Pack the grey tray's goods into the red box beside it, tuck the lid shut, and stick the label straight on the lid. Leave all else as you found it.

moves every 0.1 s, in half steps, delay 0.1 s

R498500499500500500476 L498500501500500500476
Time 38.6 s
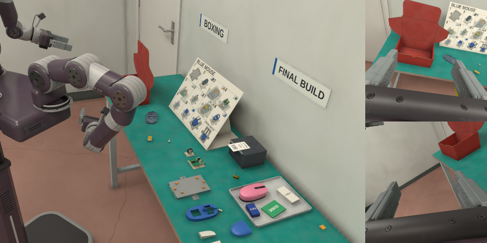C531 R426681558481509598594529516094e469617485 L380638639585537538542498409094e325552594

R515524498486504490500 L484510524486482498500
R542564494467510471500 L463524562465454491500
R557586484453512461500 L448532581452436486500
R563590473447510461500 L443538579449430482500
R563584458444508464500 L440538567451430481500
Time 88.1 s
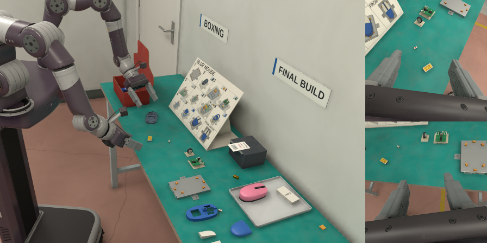C531 R474681511561564547562500421060e409583493 L478681586555564446430500429082e427579613

B550487467
B555486464
B559484461
B562483460
B563483459
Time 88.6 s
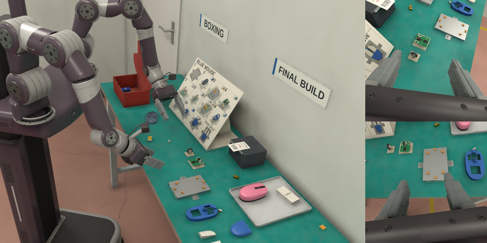C531 R496682486566564539551500414060e429583477 L510682560547564440421500438082e462579593

B562483459
B561484460
B557485463
B553486466
B548488469
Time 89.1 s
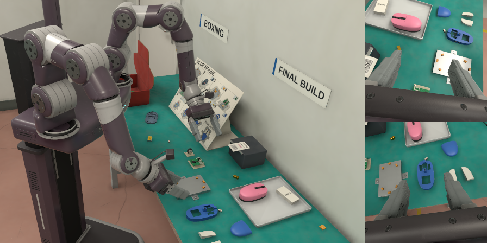C531 R517682453571564529537500407060e449583455 L542682524537565433413500451082e500578564

B541490473
B533491478
B524494484
B516496490
hold
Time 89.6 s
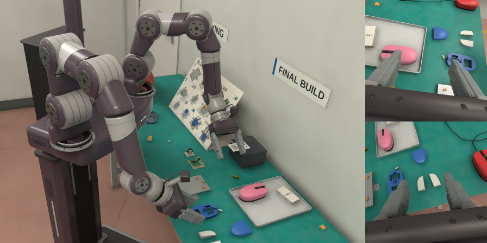C531 R527682431573564522528500404060e459583440 L559682499530565430408500460082e520578544

hold
hold
hold
hold
hold
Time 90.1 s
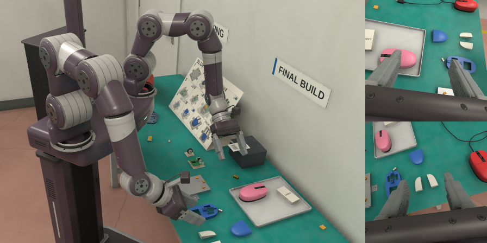C531 R527682430574564521528500404060e460583438 L560682498530564430408500461082e522578542

hold
hold
hold
hold
L520508504500498500497
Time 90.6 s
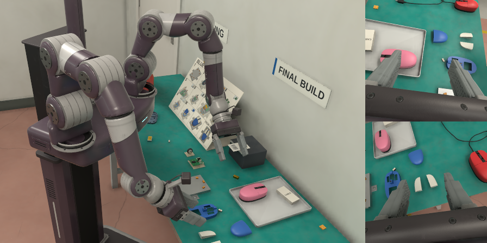C531 R528682430574564521528500404060e460583438 L560682497530564430408500461082e522578542

L544518505500496500500
L564528509502494501497
L578534511502492501500
L584538511502492501497
L586536513502490501500
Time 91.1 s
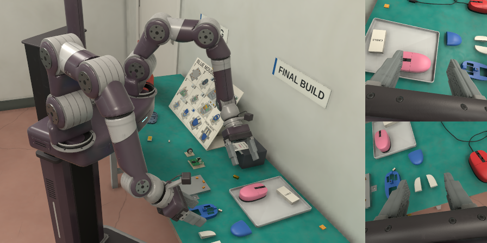C531 R528682430574564521528500404060e460583438 L574688499532565431410500457077e530586543

L586536513502490499497
L586536511502490499500
L586538511502490499497
L584536513500490500500
L568528510500492500497
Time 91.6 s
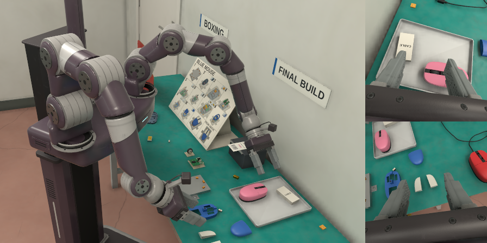C531 R528682430574564521528500404060e460583438 L598699502537566435413500450068e541601544

L548518508502494499500
L524508505502496499497
L506500502501498498500
L500496500501500498497
hold
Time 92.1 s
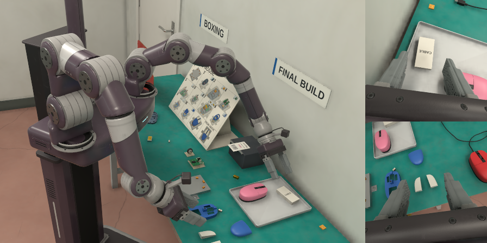C531 R528682430574564521528500404060e460583438 L610704503539567437415500447062e545610544

L498498499500500500497
hold
L498498501500500500497
hold
L499504496
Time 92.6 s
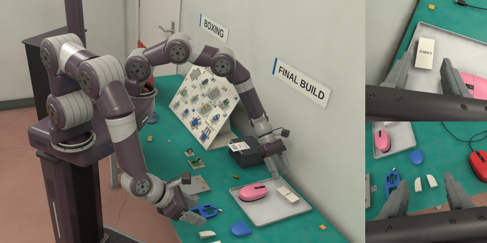C531 R528682430574564521528500404060e460583438 L610704503539567437415500447053e545610544

L508522481
L517536472
L517540470
L516536469
L516532474499498498497
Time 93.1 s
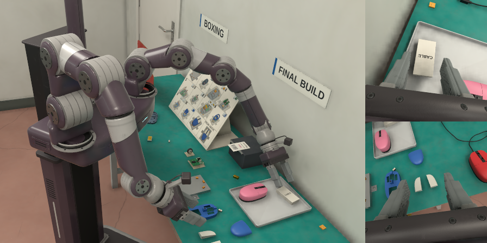C531 R528682430574564521528500404060e460583438 L613712498539567437415499447053e547619541

L514528475
L510520482
L505512489
L502504494
hold
